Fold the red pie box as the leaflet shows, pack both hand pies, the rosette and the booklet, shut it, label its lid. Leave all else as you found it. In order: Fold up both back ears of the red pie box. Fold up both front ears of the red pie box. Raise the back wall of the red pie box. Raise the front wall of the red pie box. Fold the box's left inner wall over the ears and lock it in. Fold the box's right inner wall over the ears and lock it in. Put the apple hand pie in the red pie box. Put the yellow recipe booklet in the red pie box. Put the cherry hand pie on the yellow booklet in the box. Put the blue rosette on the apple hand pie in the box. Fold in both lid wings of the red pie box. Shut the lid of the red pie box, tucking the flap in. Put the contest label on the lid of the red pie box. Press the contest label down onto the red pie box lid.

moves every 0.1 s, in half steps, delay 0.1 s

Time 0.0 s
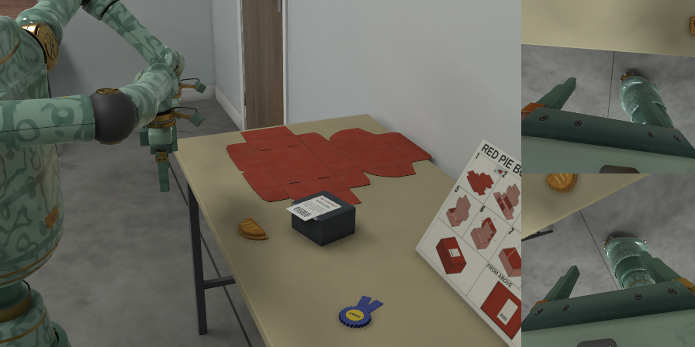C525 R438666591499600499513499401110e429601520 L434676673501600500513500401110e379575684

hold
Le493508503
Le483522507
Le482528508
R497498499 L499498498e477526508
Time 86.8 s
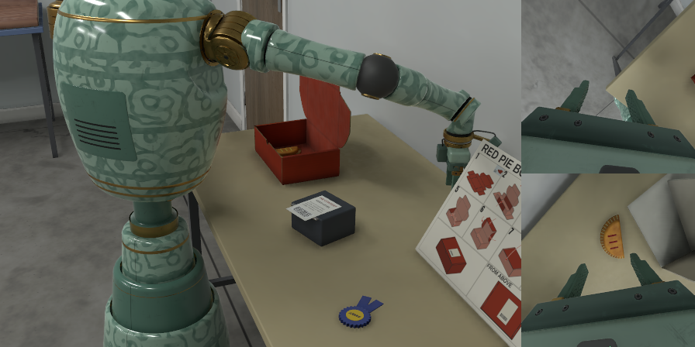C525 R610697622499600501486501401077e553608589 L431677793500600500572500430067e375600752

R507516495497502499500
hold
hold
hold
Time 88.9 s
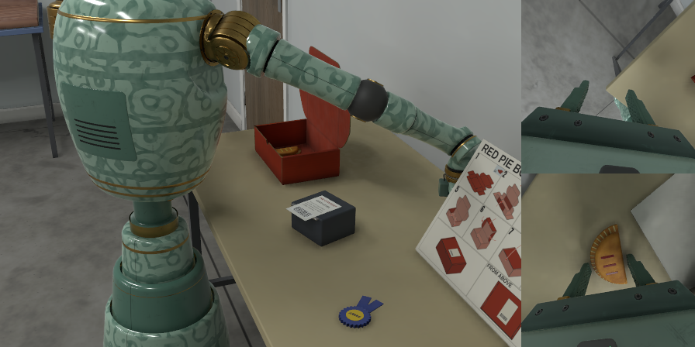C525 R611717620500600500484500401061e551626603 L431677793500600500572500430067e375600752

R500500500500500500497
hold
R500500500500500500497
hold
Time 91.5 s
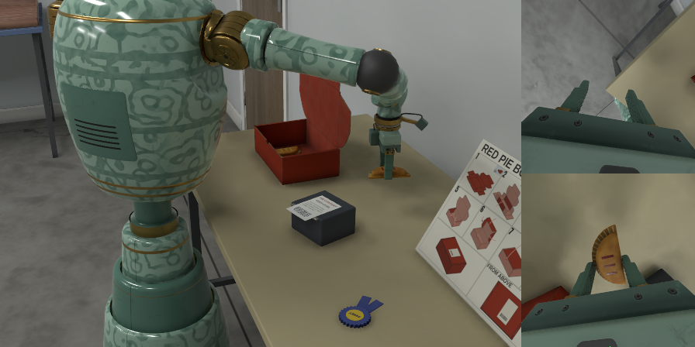C525 R569693649501600500503500400049e553604586 L431677793500600500572500430067e375600752

R395472525499490503500
R402478546498490501500
R410484565500490500500
R420490578500490500500e507570567
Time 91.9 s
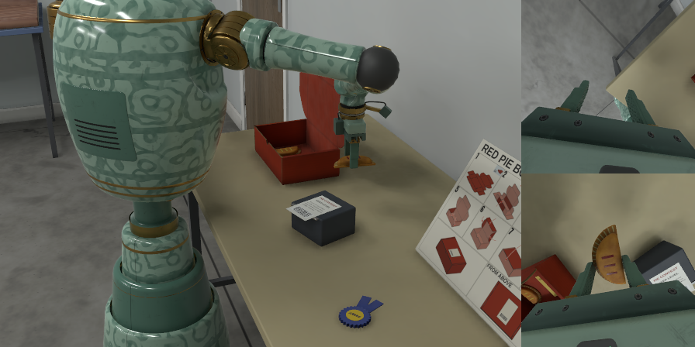C525 R547687654500600500510500401049e553605587 L431677793500600500572500430067e375600752

R429492587501490502500
R436492595501490502500
R443492596500490500500
R450492602502490499500
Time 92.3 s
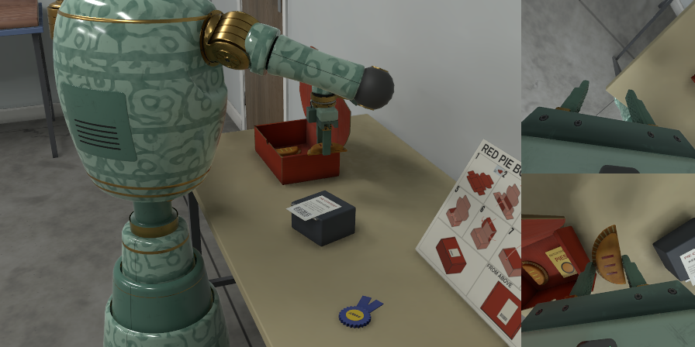C525 R532685673500600500518500402049e553620604 L431677793500600500572500430067e375600752

R455496604503490501500
R462504603501490502500
R466512597500490500500
R475524569502492499500
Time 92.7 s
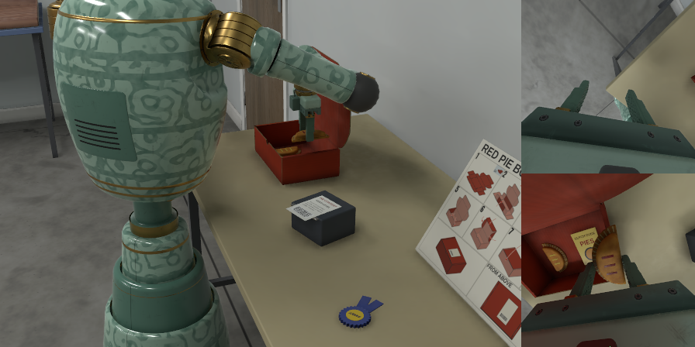C525 R522685696500600500526500403049e549629628 L431677793500600500572500430067e375600752

R486530539502496499500
R495522513502498499500
hold
hold
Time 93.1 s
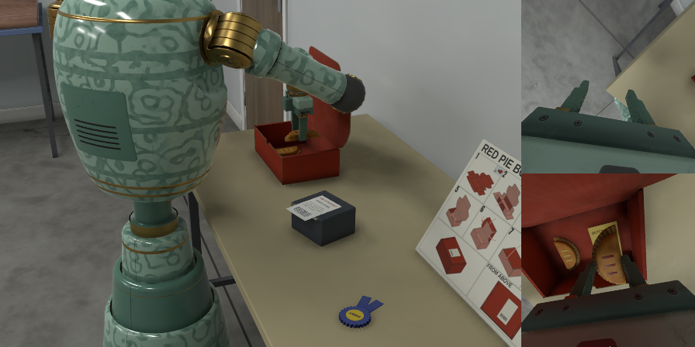C525 R519690706500600500530500405049e544634638 L431677793500600500572500430067e375600752

hold
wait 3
R501498497
hold
hold
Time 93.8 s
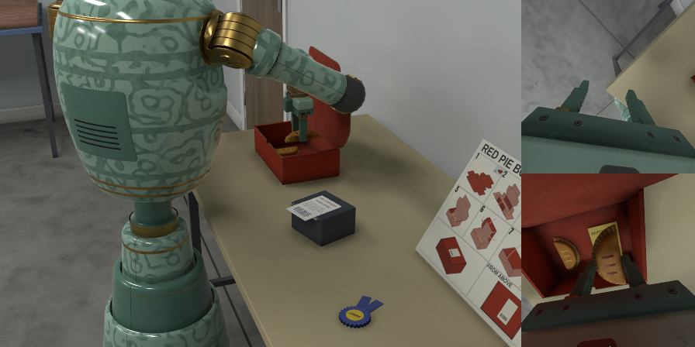C525 R519690706500600500530500405049e544634638 L431677793500600500572500430067e375600752

hold
R502538506
R506580513
R504596509
